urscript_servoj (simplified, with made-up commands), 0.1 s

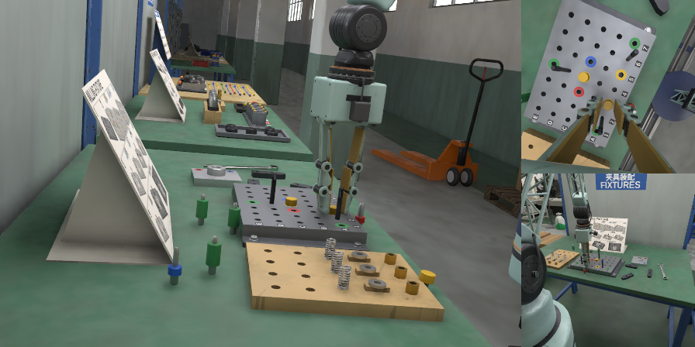R joints -14 40 122 0 17 89, 650 149 49, 0 0 -100, -96 -26 0, 31. Torso joints 161. Camera 944 1317 351, -12 -97 -22, -99 10 10
servoj([-0.2364, 0.7046, 2.1359, -0.0054, 0.3000, 1.5465])
rq_move(210)
set_torso([0.161])

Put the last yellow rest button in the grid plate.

servoj([-0.2364, 0.6770, 2.1348, -0.0050, 0.3282, 1.5461])
